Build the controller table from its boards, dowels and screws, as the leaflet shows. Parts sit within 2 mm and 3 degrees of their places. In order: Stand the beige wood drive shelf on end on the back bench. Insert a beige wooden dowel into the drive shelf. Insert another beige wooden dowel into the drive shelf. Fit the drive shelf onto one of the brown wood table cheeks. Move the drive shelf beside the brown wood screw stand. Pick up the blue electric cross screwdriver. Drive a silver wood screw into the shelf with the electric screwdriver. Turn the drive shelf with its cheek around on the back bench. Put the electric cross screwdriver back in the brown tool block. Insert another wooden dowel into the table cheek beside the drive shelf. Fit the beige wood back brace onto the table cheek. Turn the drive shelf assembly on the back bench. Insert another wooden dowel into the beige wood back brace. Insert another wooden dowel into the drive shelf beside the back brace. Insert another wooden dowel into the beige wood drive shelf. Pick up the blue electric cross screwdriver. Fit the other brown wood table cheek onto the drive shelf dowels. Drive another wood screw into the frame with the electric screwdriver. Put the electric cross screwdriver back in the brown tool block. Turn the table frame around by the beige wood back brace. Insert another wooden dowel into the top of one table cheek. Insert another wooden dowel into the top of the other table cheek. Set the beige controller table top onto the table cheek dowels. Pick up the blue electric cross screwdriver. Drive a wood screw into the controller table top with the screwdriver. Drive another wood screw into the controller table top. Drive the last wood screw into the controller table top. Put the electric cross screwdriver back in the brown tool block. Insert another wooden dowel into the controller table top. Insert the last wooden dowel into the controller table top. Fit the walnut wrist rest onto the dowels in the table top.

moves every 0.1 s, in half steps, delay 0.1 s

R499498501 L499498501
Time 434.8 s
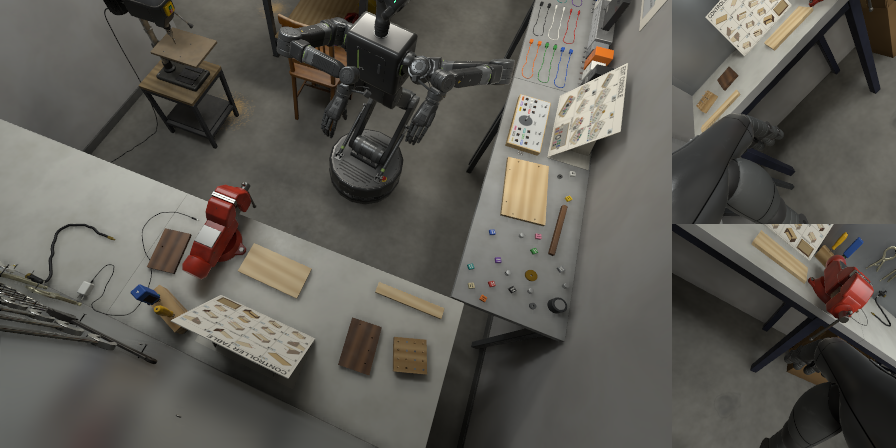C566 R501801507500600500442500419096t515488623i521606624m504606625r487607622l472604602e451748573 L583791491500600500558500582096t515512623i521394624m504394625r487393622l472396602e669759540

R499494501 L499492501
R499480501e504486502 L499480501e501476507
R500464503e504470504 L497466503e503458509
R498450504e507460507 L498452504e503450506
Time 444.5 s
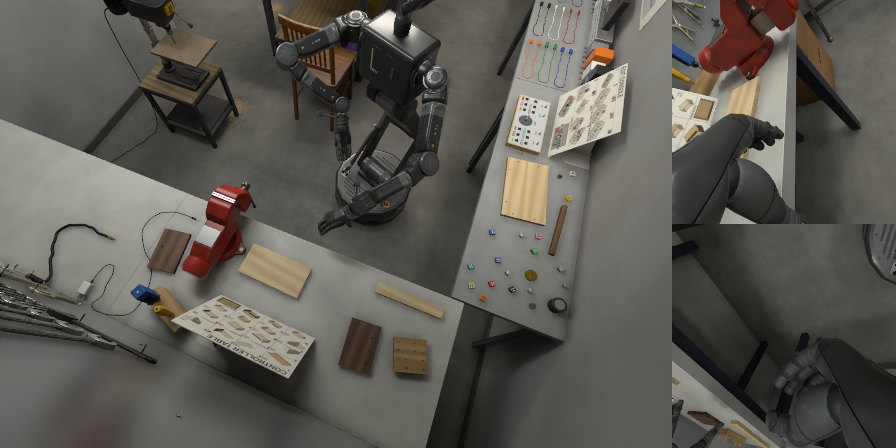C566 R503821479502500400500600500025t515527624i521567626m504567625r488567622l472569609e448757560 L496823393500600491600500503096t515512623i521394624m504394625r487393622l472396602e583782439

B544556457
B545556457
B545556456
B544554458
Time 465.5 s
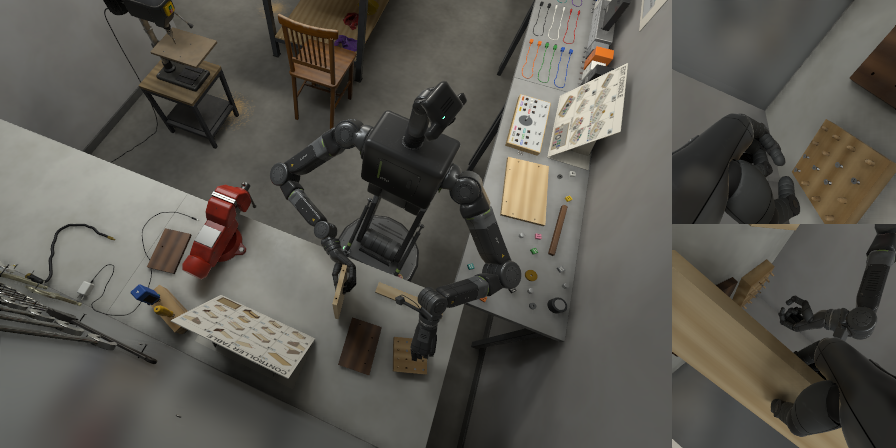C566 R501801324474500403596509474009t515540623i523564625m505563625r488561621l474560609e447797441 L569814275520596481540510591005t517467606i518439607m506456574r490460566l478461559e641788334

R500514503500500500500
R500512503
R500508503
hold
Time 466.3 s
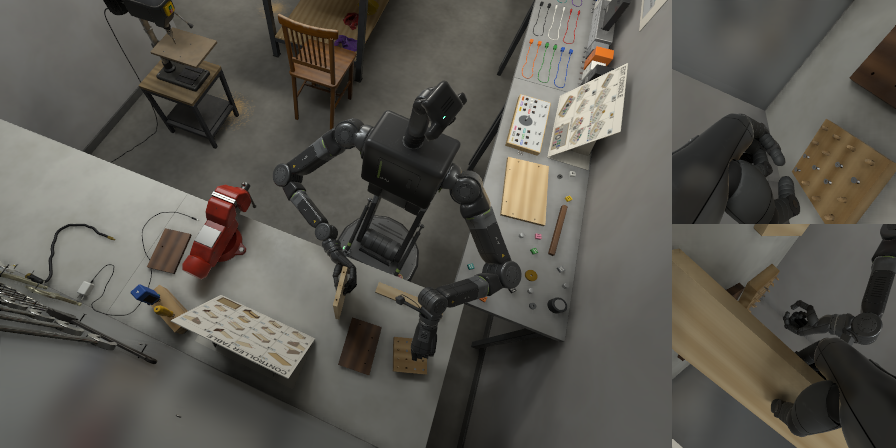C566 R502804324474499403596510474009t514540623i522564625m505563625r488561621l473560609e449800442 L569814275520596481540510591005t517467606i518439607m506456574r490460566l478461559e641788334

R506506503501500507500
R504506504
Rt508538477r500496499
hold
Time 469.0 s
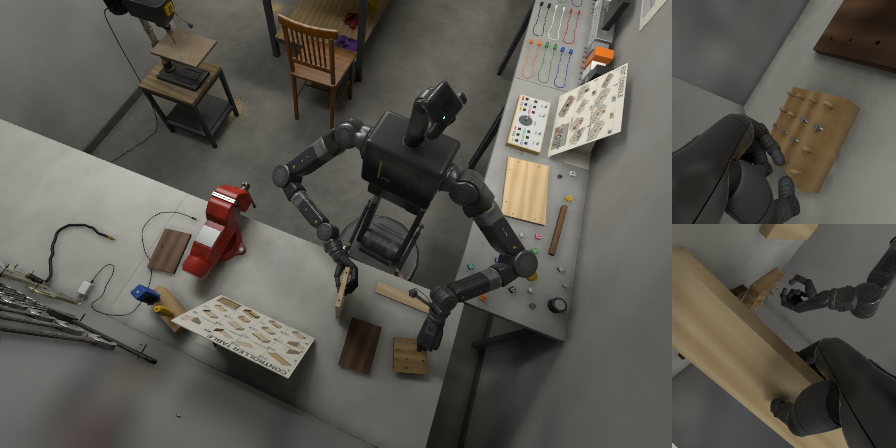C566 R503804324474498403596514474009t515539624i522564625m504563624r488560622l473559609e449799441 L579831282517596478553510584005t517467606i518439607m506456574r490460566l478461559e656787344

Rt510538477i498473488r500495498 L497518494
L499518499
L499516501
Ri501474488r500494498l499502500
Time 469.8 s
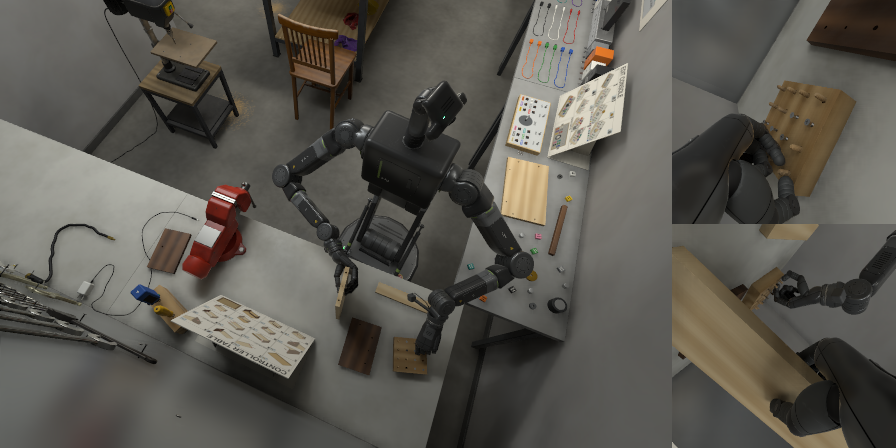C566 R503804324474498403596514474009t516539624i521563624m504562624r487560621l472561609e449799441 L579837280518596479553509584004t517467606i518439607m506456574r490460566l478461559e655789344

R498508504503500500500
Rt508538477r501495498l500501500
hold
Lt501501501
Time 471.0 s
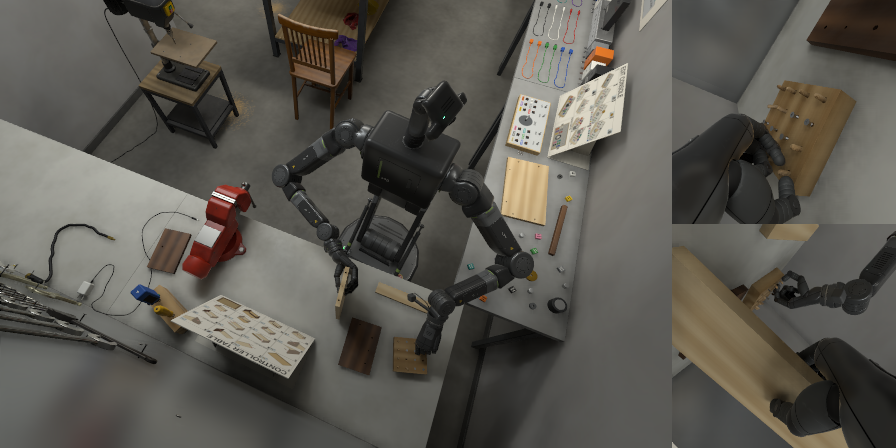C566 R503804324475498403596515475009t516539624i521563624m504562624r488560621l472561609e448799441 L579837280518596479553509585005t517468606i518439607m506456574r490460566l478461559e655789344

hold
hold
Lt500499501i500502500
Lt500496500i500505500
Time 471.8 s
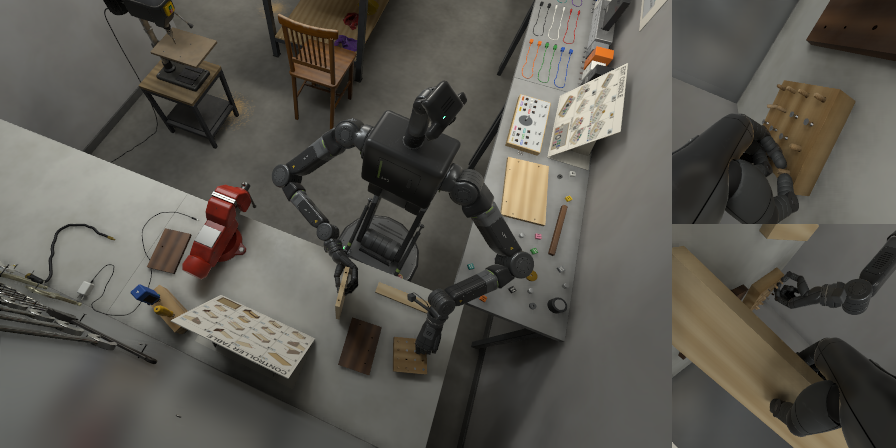C566 R503804324475498403596515475009t516539624i521563624m504562624r488560621l472561609e448799441 L579837280518596479553508584000t517464606i519444608m506457574r490460566l478461559e655789344

Lt500502500i500501500
Lt501500498i501502498m500500499r500500499l501500499
Lt501497497i501504497m500500497r500500497l501500497
Lt501496498i501505497
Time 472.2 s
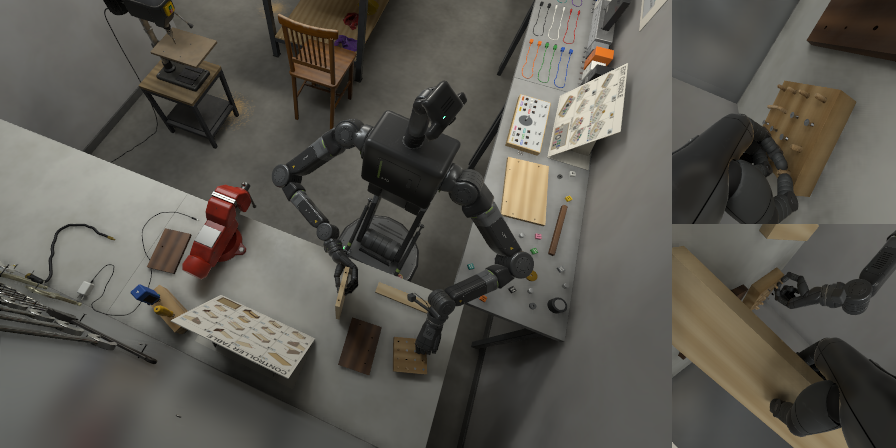C566 R503804324475498403596515475009t516539624i521563624m504562624r488560621l472561609e448799441 L579837280518596479553509585000t517464606i519445608m506457574r490460566l479461559e655789344

L499496501t500496499m500500497r500500497l501500497
L499486501t500498500i500502500m500500497r500500497
L499472501t500499500m500500497r500500497l500500498
L496464501m500500497l500499498
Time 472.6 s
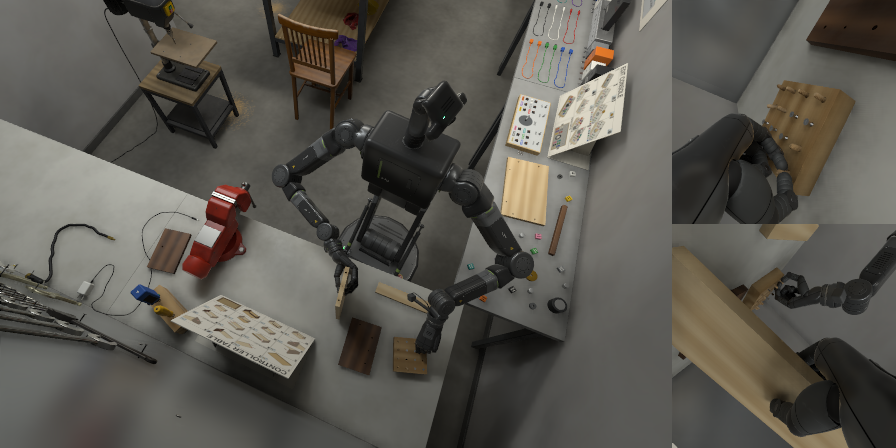C566 R503804324475498403596515475009t516539624i521563624m504562624r488560621l472561609e448799441 L579836280518596479553508584000t518463605i519447607m506456570r490460562l479461556e655789344

L491460505500504500500t500498499r500499498
L483450514500512500500
L470438523497520500500
L454430536497528500500
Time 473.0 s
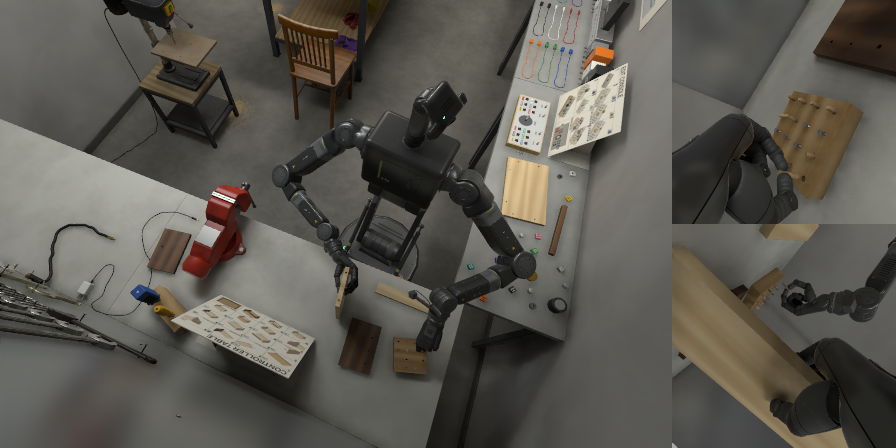C566 R503804324475498403596515475009t516539624i521563624m504562624r488560621l472561609e448799441 L577828281517596478556509583000t517464606i519447608m506456567r490460560l479460554e655786342

L444424545499532499500
L436426549499534499500
L431430555499536499500r500499500
L429436556499534499500t501497499i501503499e460494469
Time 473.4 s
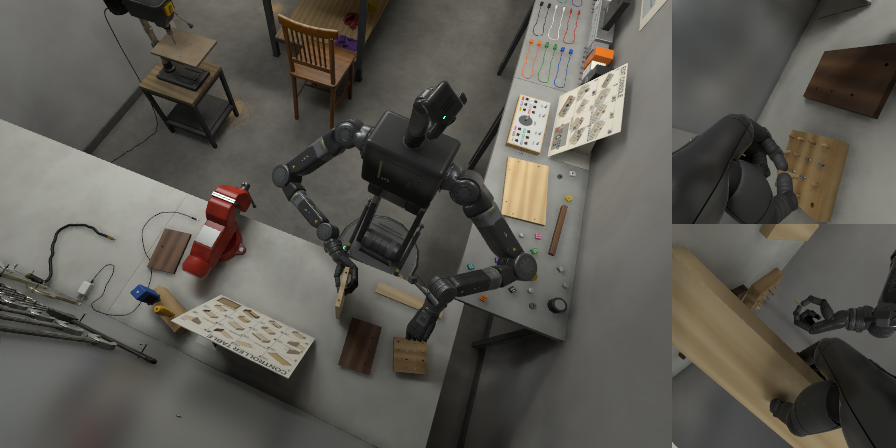C566 R503804324475498403596515475009t516539624i521563624m504562624r488560621l472561609e448799441 L566813289512596473573510568000t517464606i519447608m506456567r490459560l479460554e653784338

L426436556499534499500
L426440556500532500500
L425442557500532500500
L425442557500532500500
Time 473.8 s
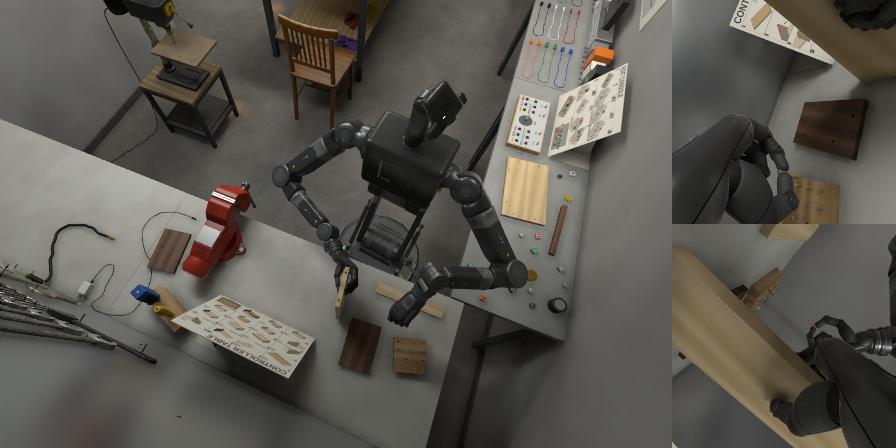C566 R503804324475498403596515475009t516539624i521563624m504562624r488560621l472561609e448799441 L551800300506595470587510548000t518464606i520447608m506456567r490459560l479460554e642783332

L424442556500532500500
L424442556501532499500
L425442555501530499500
L425438555500530500500
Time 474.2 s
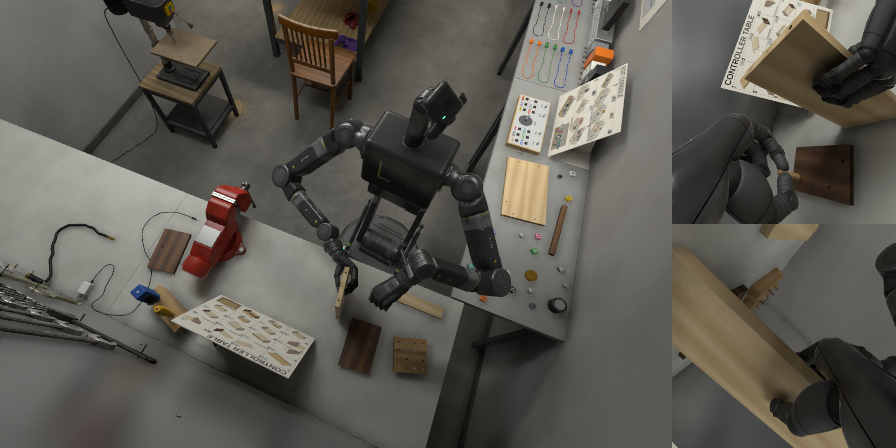C566 R503804324475498403596515475009t516539624i521563624m504562624r488560621l472561609e448799441 L535789312500595469596509527000t518464606i520447608m506456567r490459560l479460554e626782325

L426436553500532500500
L428434552503532500500
L429436548503532500500
L432444542503534500500
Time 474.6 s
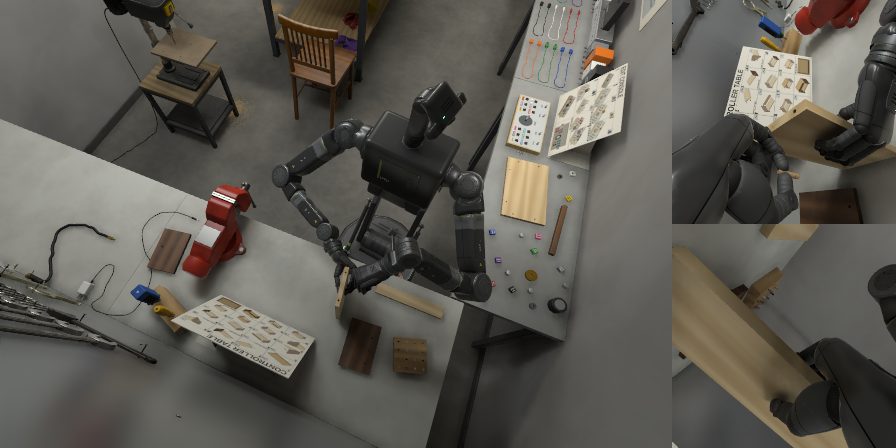C566 R502804324475498403596515475009t516539624i521564624m504562624r488560621l472561609e448799441 L519776323493595471600508505000t518464606i520447608m506456567r490459560l479460554e607776320

L441458537504534502500
L463486522504524502500
L483512508504514502500t500496499i500504498m500499499r499499499l500499499
L497516500t501497499i500503498m500499498r499499498
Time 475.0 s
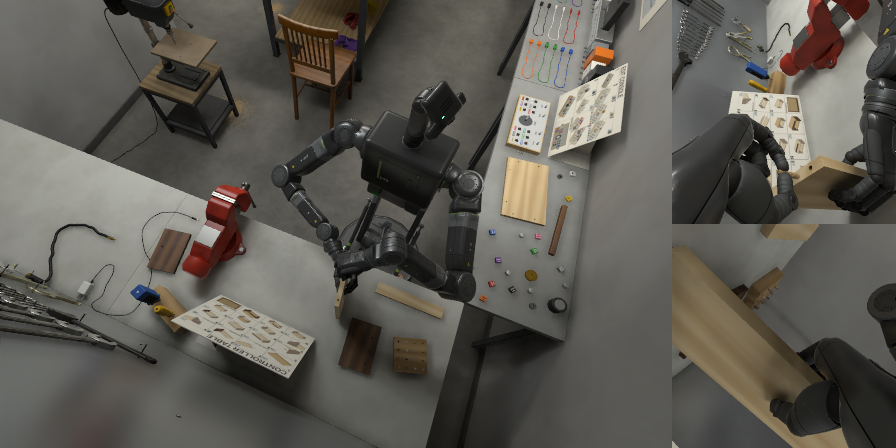C566 R502804324475498403596514475009t516539624i521564624m504562624r488560621l472561609e448799441 L506768330487596475598508483000t518464606i520447608m506456567r490459560l479460554e594770320

L501506499501502501500i500502499m500500499r500500499
Lm500500501l500500501
Lr500500501
Lt500498499
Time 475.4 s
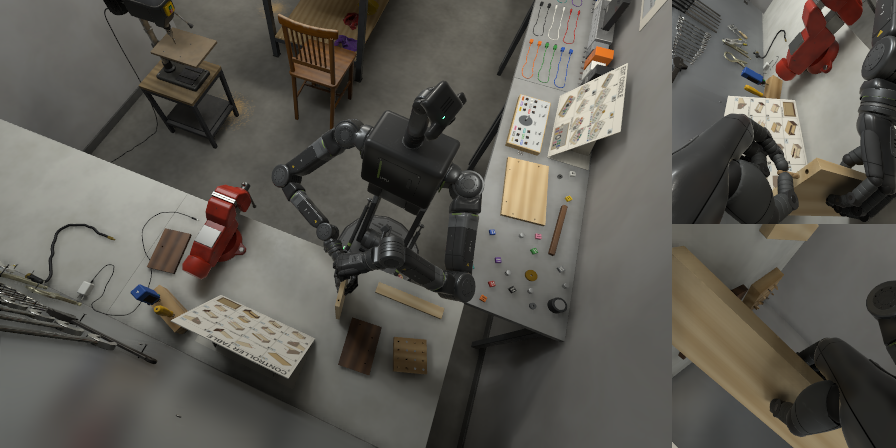C566 R503804324475498403596515475009t516539624i521563624m504562624r488560621l472561609e448799441 L506770330486596477598509480000t518463606i519447608m506456566r490458558l478459553e594772320

hold
hold
L504498502
hold
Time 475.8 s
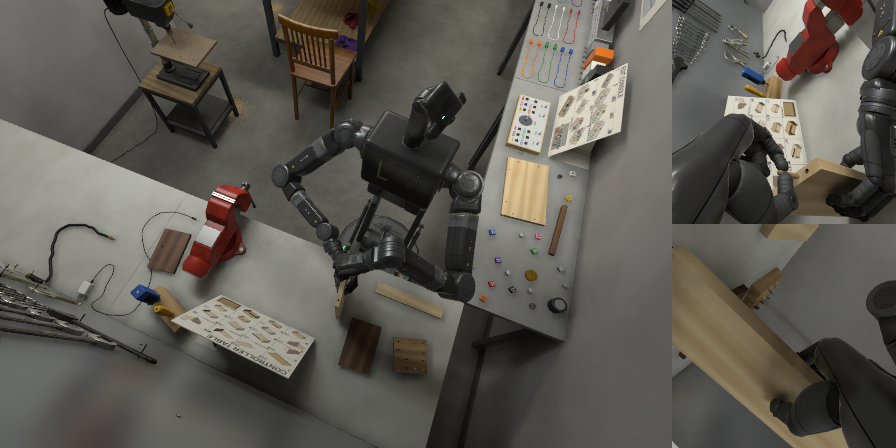C566 R502804324475498403596514475009t516539624i521564624m504562624r488560621l472561609e448799441 L506770330486596477598509480000t518464606i519447608m506456566r490458559l478459554e595772320

Rt507538478m500492497l500499500
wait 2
L498496507497500503500
L495494513497500506500
L497500514
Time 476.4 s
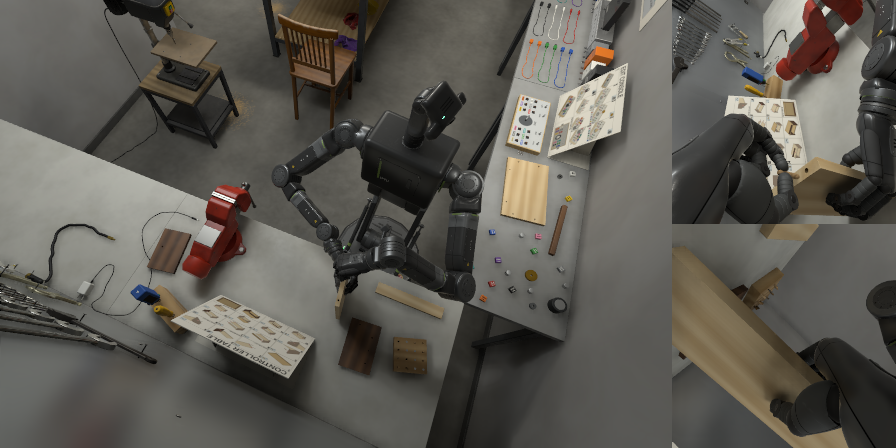C566 R502804324475498403596514475009t515539624i521564624m504562625r488560621l472560609e448799441 L506770330486596476598510480000t518464606i519447608m506456566r490458559l478459554e595772320

L498508510
L500508503499502501500
hold
L501498501
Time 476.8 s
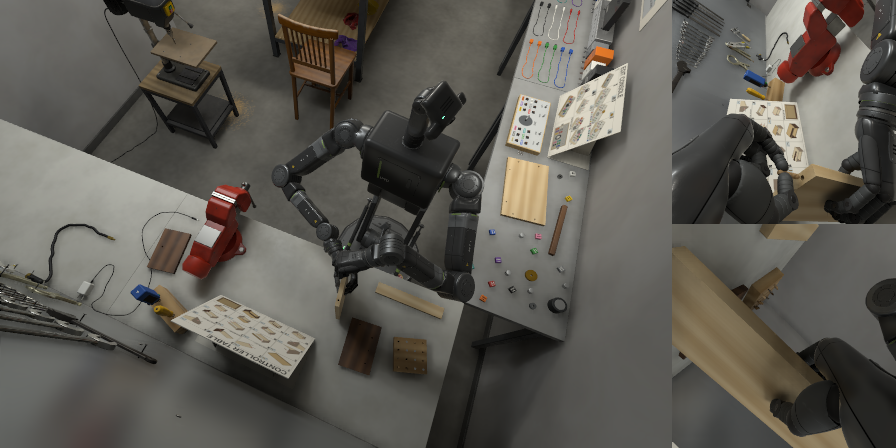C566 R502804324475498403596514475009t515539624i521564624m504562625r488560621l472560609e448799441 L505771332484596475597511479000t518464606i519447608m506456566r490458559l478459554e595774320

hold
hold
L501502501t500496498i500504498
L503506503501500501500m500500499r500500499l501500499
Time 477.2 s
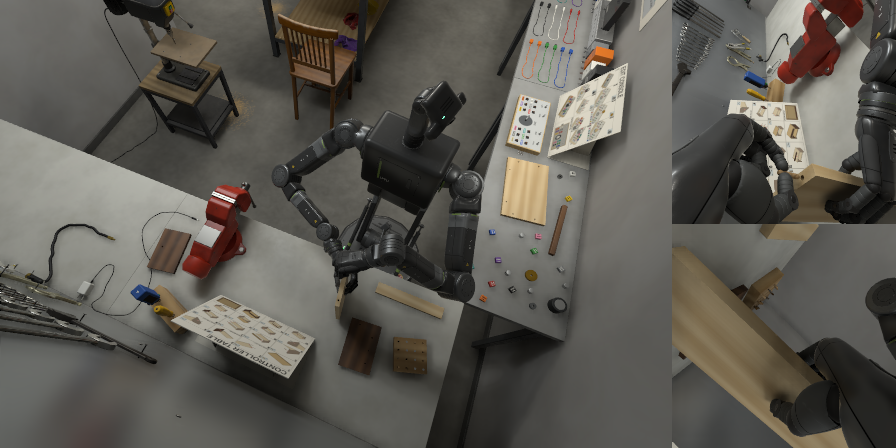C566 R502804324475498403596514475009t515539624i521564624m504562625r488560621l472560609e448799441 L505771332483595475597512479000t518464606i519447608m506456566r490458559l478459554e595774320

L501508501i501504498m500500498r500500498
L500506500r500499498l500500498
L500506500
L501508501
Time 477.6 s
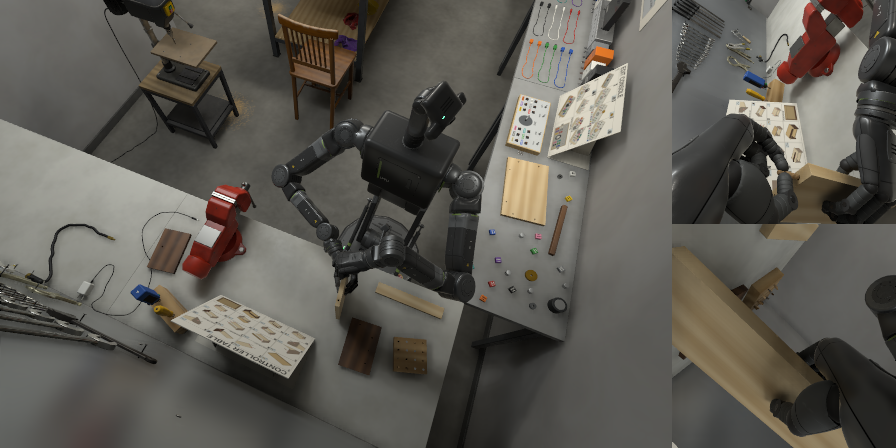C566 R502804324475498403596514475009t515539624i521563624m504562625r488560621l472560609e448799441 L505772332483595476597512479000t517463606i519447608m507456565r490458558l478459552e596775321

hold
Lt501495498i501505497m500499499r500500499
Lt501494498i501506497l500499499
Lt501493497i501507496m500500499
Lt501492497m500500499
Lt502485492i502513491m500501500l501500501
L501498501t504478485i505520484m500500501r500500501
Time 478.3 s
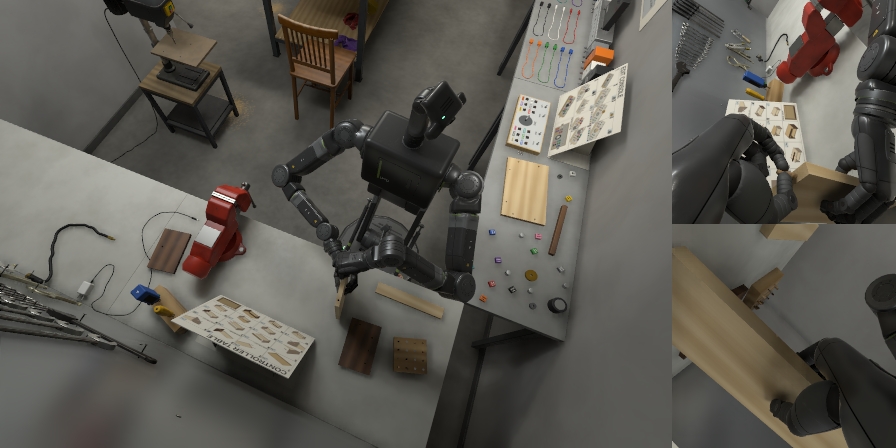C566 R502804324475498403596514475009t515539624i521563624m504562625r488560621l472560609e448799441 L505773332483595476597512479000t517463606i519447608m507455563r490457556l478458551e596776321

Lt504475483i505523481r499500500
Lt504476484i505522482m500500499r500500499l500500499
L501502501t503480487i504519485m500499498r500499498
L500510500t503484491i503515489m500499497r500499498l500499498
L500520500t503487492i503514490
L500526500t503484490i503516488m500501500
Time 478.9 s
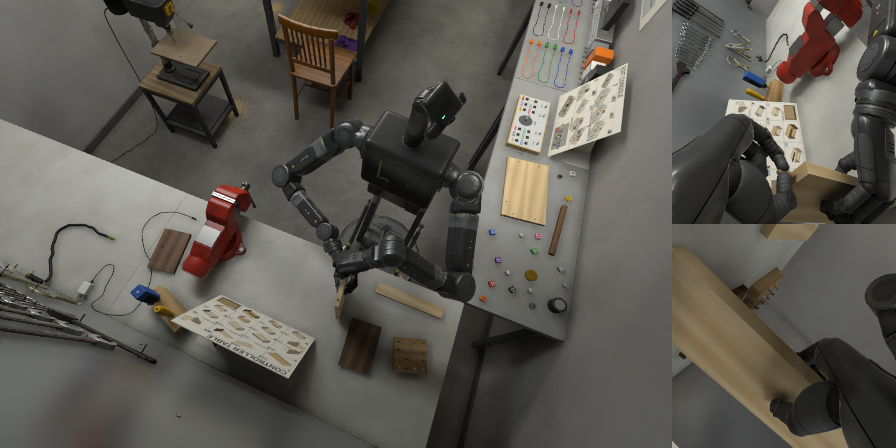C566 R502804324475498403596514475009t515539624i521563624m504562625r488560621l472560609e448799441 L505773332482595476597513479000t517462606i519447609m507454562r490457555l478458550e596776321

L501528499t504482488i504518486l500501501
L501530499t504479487i505520485m500500501r500500501
Lt504477486i505522483
L501516499t505475483i506524480
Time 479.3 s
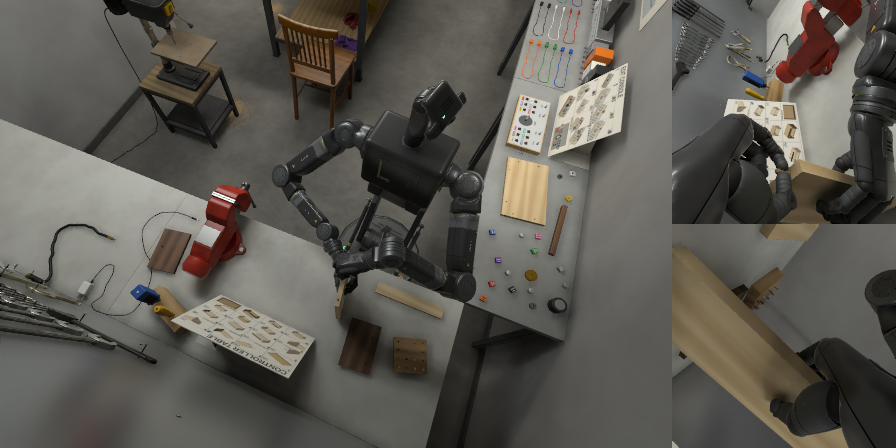C566 R502804324474498403596515474009t516539624i521563624m504562625r488560621l472560609e448799441 L505776332482595476597513479000t517463605i519447608m507455562r490457555l478458550e597778321

L500506500l501500500
L500500500
L500498500t502487492i503514491
L500498500500498500500t500500499i500501500l499500500
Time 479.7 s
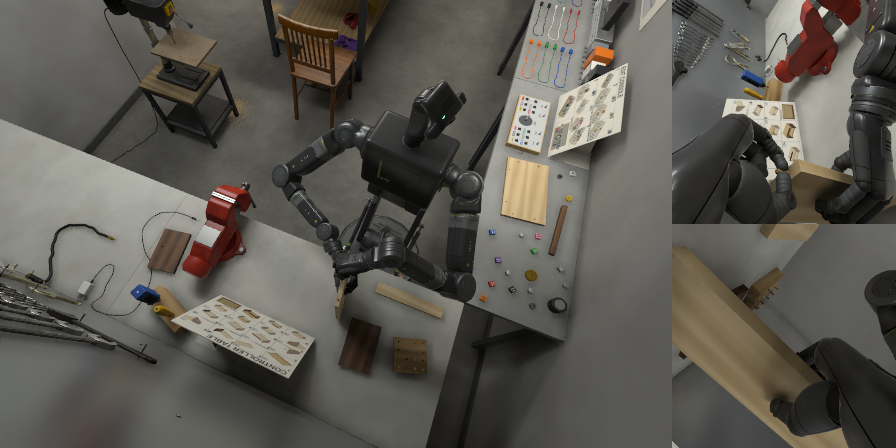C566 R502804324475498403596514475009t516539624i521563624m504562625r488560621l472560609e448799441 L505776332482595476597512479000t517462606i519447609m507455562r490457556l478458551e597777321

Lt500501500i500499500
Lt500502500i500498500
Lt500502500i500497499
Lt500503500i500497500l501500500
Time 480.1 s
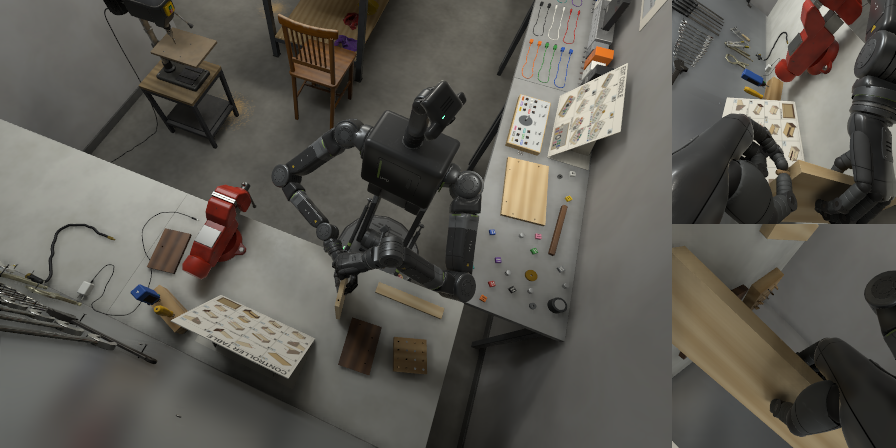C566 R502804324475498403596514475009t516539624i521563624m504562625r488560621l472560609e448799441 L505776332483595476597512480000t517464606i519445609m507455562r490457556l477458551e597777321

Lt500505501i499497500
Lt500503500i499497500m500500501r500501501l501500501
Lt501500500i499496499m500501505r500502503l500500503
Lt501498500m500501506r500504505l500501504
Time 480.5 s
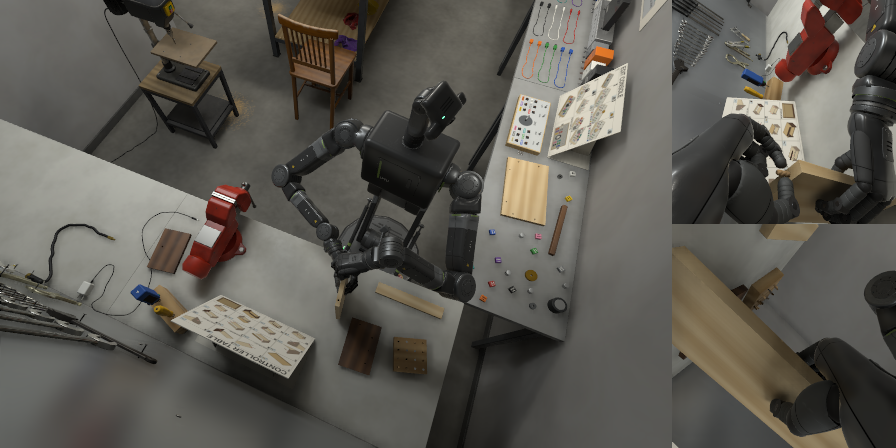C566 R502804324475498403596514475009t516539624i521563624m504562625r488560621l472560609e448799441 L505776332483595476597512480005t516468606i518441608m507455563r490457557l478458551e597777321

L501494501m500500506r500502506l501502506
L503486500m500500506
L504480499m500500502r500500502l501500502
L504480499i500501500m500500502r500500502l500500502
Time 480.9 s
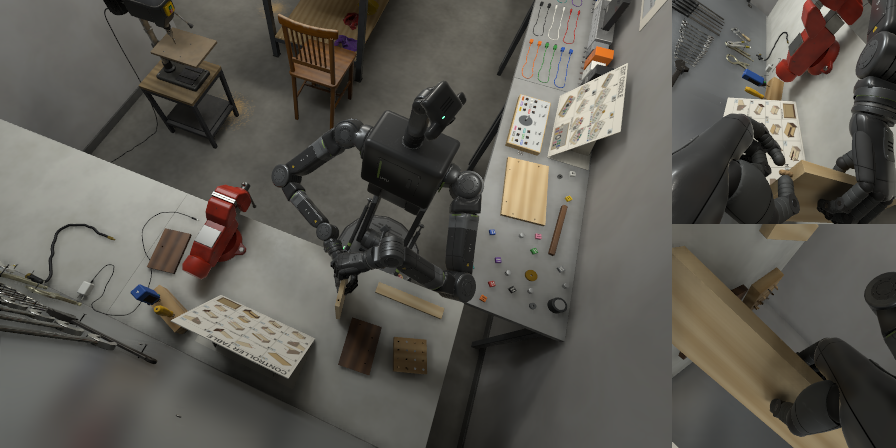C566 R502804324475498403596514475009t516539624i521563624m504562625r488560621l472560609e448799441 L505774332483595476597512480004t517466606i518439608m507456571r490460563l478460557e597777321

L504484499m500500502r500500502
Lr500500502
hold
Lm500500501r500500501l501501501
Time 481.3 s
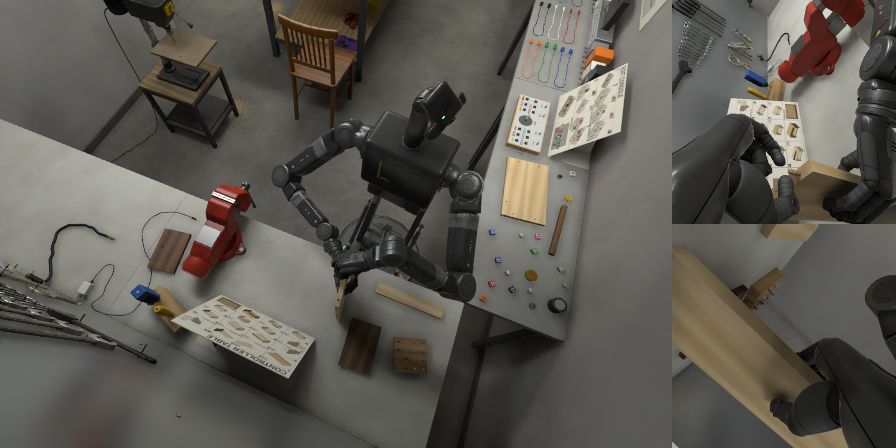C566 R502804324475498403596514475009t515539624i521563624m504562625r488560621l472560609e448799441 L506772331483595476597513480004t517466606i518439608m507456573r490460565l478460559e596775321

Lt500496500i500505500m500501501
hold
Li501505500
Lt500498500i501505500
Li501505500
